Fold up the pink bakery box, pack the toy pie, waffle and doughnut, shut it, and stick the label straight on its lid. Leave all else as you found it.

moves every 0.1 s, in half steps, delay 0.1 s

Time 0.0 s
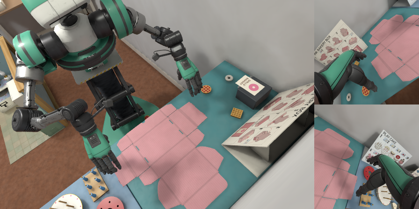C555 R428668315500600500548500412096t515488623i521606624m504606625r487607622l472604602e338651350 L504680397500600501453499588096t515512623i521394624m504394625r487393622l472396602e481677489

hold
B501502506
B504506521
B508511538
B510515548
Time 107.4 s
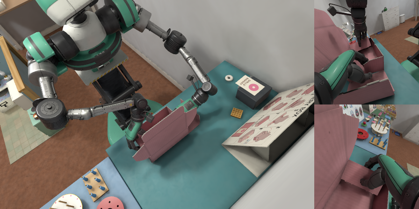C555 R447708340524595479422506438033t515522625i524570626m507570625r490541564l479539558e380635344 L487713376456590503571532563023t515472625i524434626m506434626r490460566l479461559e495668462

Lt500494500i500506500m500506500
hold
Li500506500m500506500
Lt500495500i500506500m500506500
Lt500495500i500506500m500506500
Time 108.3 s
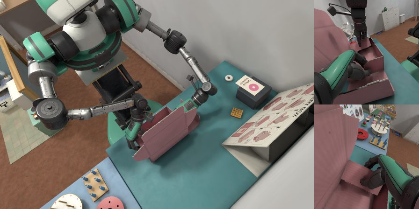C555 R447708340524595479422506438033t515522625i524570626m507570625r490541564l479539558e380635344 L487713376456590503571532563001t515463625i524446626m506447626r490460566l479461559e495668462

Lt504470486i496515493m499513492r500500497l500500498
Lt506460477i494520490m498518488l500500498
Lr500500497l500500498
Lt505461477i492520490r500500497l500500498
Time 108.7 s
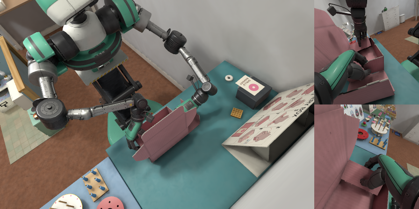C555 R447708340524595479422506438034t515522625i524570626m507570625r490541564l479539558e380635344 L487713376457590503571532563000t516460624i526448625m507449625r490460564l480460557e495668462

Ll500500498
L502510502t506462478m498519488r500500497l500500498
hold
Lr500500497l500500498
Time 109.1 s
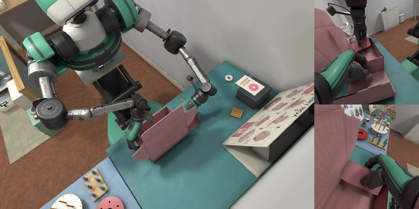C555 R447708340524595479422506438034t515522625i524570626m507570625r490541564l479539558e380635344 L487713376457590503571532562000t515460624i525448625m506448625r490460561l480460555e495668462

hold
L504512502500498500500
L504514502494498497500r500499498l500500498
L504516502489498493500
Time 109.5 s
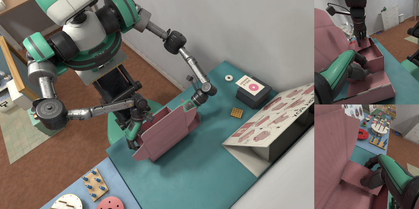C555 R447708340524595479422506438033t515522625i524570626m507570625r490541564l479539558e380635344 L487713376458591503572532562000t515460624i525448626m506448625r490460559l479460553e495668462

L504518502489498491500
L504518502489500491500i493521489r499499499l500499499
L502518502489500493500
L502516502492498497500
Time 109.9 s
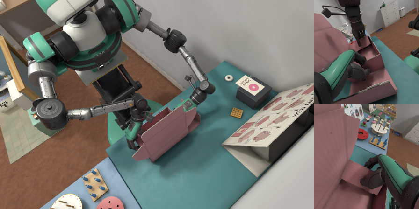C555 R447708340524595479422506438033t515522625i524570626m507570625r490541564l479539558e380635344 L488715376464593495574532559000t516459624i525447626m506448626r490459557l479459552e495669466

Li494522489r500499499l500500499
hold
Lt504464479r500499499l500500499
hold
R500504500500502500500t500507498i500496499m499497499e498510502
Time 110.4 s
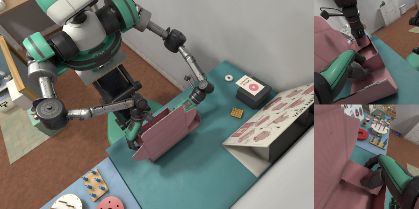C555 R447708340524595479422506438033t515522625i524570626m507570625r490541564l479539558e380635344 L488715375466594491574533558000t516459623i524447626m506448626r490458556l478458551e495670467

R498504500500504500500r500500499l500500499e496518502
R496504498t500508498i499495499m500495499e494514500
Rt499504499i499495499r500500499e496508500
R498504498t499503500
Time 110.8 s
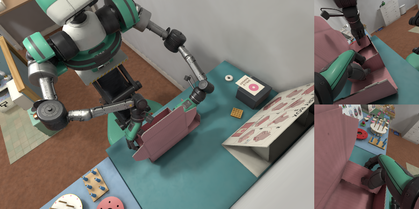C555 R446709339523595479421506439026t515527623i524567625m506568625r490541563l478539557e379637345 L488715375466594491574533558000t516459623i524447626m506448626r490457556l478458551e495669467

R498502498t499504500i500496499m500497499r500500499l501500499
R498504498498500502500t500506499i500496499m500497499
R498504498t500507499i499495499m500496499r500500499l500501499
R498504498498500502500t500508498i499494499m499496499r500501499l500501499
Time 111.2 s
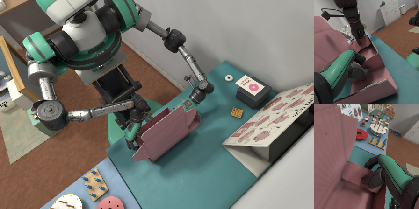C555 R445709339522595478421505439022t515528624i524565625m507565624r490541562l479539556e378638345 L488715375466594491574533558000t516459623i524447626m506448626r490457556l478458551e495669467

Rt500508498m499496499
R498504498498500502500t500509498i500495499m500496500r499500499l500500499 Lt503464480m498520487
R498504496498500502500t500510498
R498504496498500504500t500510498m500497500r500500499
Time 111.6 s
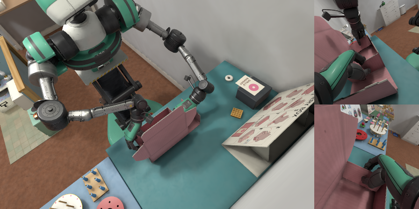C555 R445709339521595477421503439017t515530623i523561624m506562624r490541561l478540555e379638345 L488715375466594491574533558000t516459623i524447626m507448626r490457556l478458551e495669467

R498506496496500504500t500511497i499496499m500497499
R498508496
R498510496t500512497i499496500m500497500l501500499
R498512496t500513496i500496499m500497499
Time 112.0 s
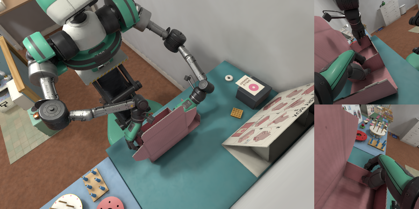C555 R445710339519595476421501438012t515532623i523559624m506559623r490541559l478540555e380638345 L488715375466594491574533558000t516459623i524447626m507448626r490457556l478458551e495669467

R498516496t500514496i500496499r499500500
R498516496t500516495i500494498m500496498
Rt500517495l500501500
Rt500518494m499496499r500501501l500501499
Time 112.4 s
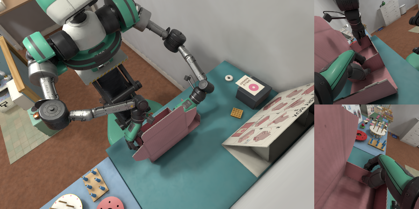C555 R444710339519595476421501439010t515532623i524558624m507558623r490541557l479540554e380638345 L488715375466594491574533558000t516459623i524447626m507448626r490457556l478458551e495669467

Rt500519494
Rt501520493i498493498m499495499r500501500
R500518498495498506500t501521492m500494498 Lt502465480m497521486
R502524500487494515500t501521492i498492498l500500499
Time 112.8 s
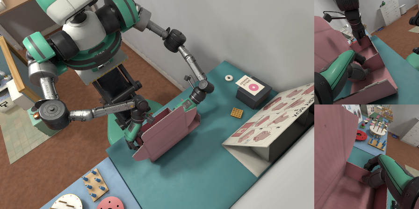C555 R445710339519595476421500438009t515533624i523558624m506558623r490543557l478541553e379639345 L488715375466594491574533558000t516459623i524447626m507448626r490457556l478458551e495669467

R504528502484490519500t503522491i499491497m500493497
R506530503482492522500t503523491m499493497r500500501
R506530503482494520500t503524491i498489496m499491497r500499501
R506532505481494518500 L502512500500500500500
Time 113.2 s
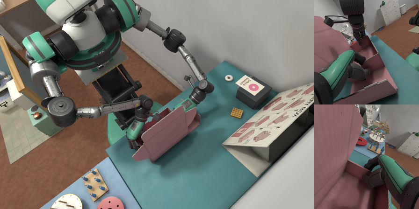C555 R444711338506594466426481435004t515537622i524557624m506556622r490544555l478541552e386639348 L488715375466594491574533558000t516459623i524447626m506448626r490457556l478458551e495669467

R506532505483494515500t503523491i498488496m500491497r500500501l500501499e538516527
R506534505483498513500e539518529
R506534505487500509500
hold
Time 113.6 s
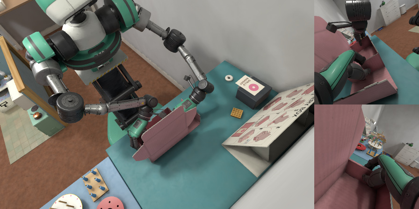C555 R445711339496590457431466435005t515537623i523558625m506555623r490545557l478542551e393640353 L488715375466594491574533558000t516459623i524447626m506448626r490457556l478458551e495669467

hold
R506534505490500503500
R506536505487500507500e528520528
R508536505487500507500e533514529
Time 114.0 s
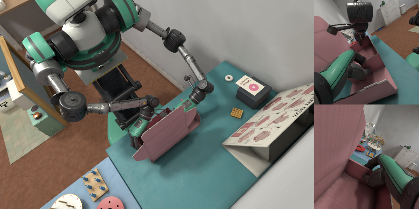C555 R445711339493589454433462436005t516537623i524558625m506555624r490545557l478542551e395641354 L487715375466594491574533558000t516459623i524447626m506448626r490457556l478458551e495669467

R508536505486500505500e533512531
R506536505486500503500e529516530
R506536505e522518524
R506536505492500499500 Lt502466481m498521485
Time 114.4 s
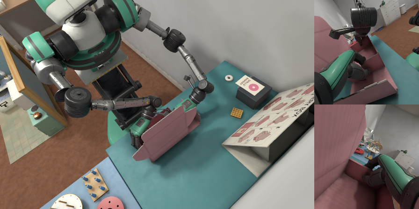C555 R445712339488585450436454438005t516536623i524559625m506555624r490545558l478542551e399639358 L488715375466594491574533558000t516459623i524447626m506448626r490457556l478458551e495669467

Rt502524489r500499499l501500500
hold
hold
hold
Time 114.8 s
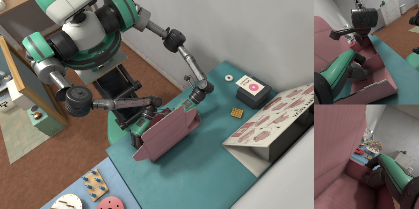C555 R445712339487585449437453438005t516537623i524560626m506556624r489546559l478542551e400639358 L488715375466594491574533558000t516459623i524447626m506448626r490457556l478458551e495669467

hold
Rt501512496i499493498m500495498r500499500
R506534503494500495500t500499500i500499500m500499500r500500501
Ri500501500m500501500r501500500
Rt500498500i500501500m500501500r500500499
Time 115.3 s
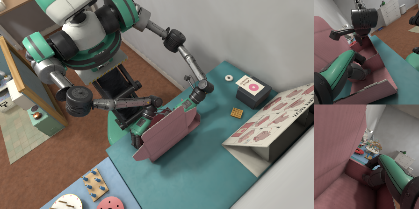C555 R445712339487585449436453439007t516537623i524561626m506557625r489546559l478542551e401639359 L488715376466594491574533558000t516459623i524447626m506448626r490457556l478458551e495669467

Rt500498500i500500499m500501499r500499499
Rt500497500i500501499m500501499r500499499
Rt500491501i500507499m500509500r500498500l500499503
Rt500488501i499511499m500515500r501496502
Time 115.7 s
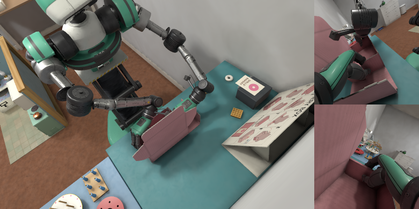C555 R445712339487585449436453439012t516535623i524564626m506560625r489547560l478542551e401639359 L488715376466594491574533558000t516459623i524447626m506448626r490457556l478458551e495669467

Rt499489501r501493505l501498506
Ri500504500m500506500r501493504l500499503
Ri500499500l500500503
Rm500498500r501494503l500500502
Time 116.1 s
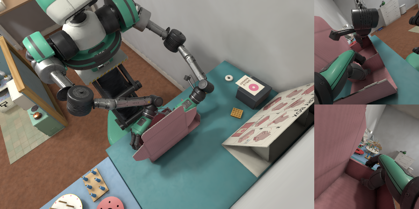C555 R446712340487585449436453439036t515523624i523574625m506574625r489544563l479540556e401639359 L488715376466594491574533558000t516459623i524447626m506448626r490457556l478458551e495669467

hold
R500530496r502494503
R498524496501500490500r502494504l500500501 L502512500
R496518494510500479500r502494504 Lt501467482m498522485
R495510492518502470500r501495504e461482463
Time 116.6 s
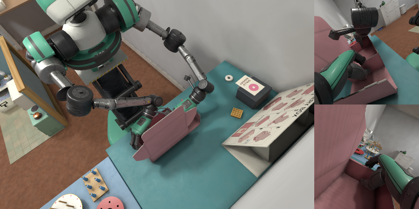C555 R446711340488586450436455438036t515521624i523572625m506572625r490540565l478540558e400639358 L488715376466594491574533558000t516459623i524447626m506448626r490457556l478458551e495669467

R493504491523506464500l501499501e448478456
R493494489525508462500r500498502
R491484489525510464500r500499501
R493466491523510468500r500501500e427488464
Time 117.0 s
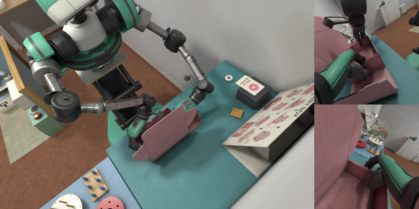C555 R445710339506594466426481435036t515521624i523572625m506572625r491535568l479539560e390634349 L488715376466594491575533558000t516459623i524447626m506448626r490457556l478458551e495670468

R493448493520508472500r499504499
R496452494514504481500r499505499
R500476496507502491500
hold
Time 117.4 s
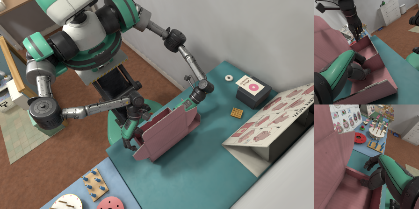C555 R444701338524595479421506438036t515521624i523572625m506572625r491538567l479539560e376631343 L488715376466594491574533558000t516459623i524447626m506448626r490457556l478458551e495670468

hold
Rr500501499
R494486495503488494500t500501500i500501500 Lt500482493i497512495m499512493
R483454487511466485500t501508499i500497500m500497500r500501499l500500499 Lt500501500i500501500m500501500
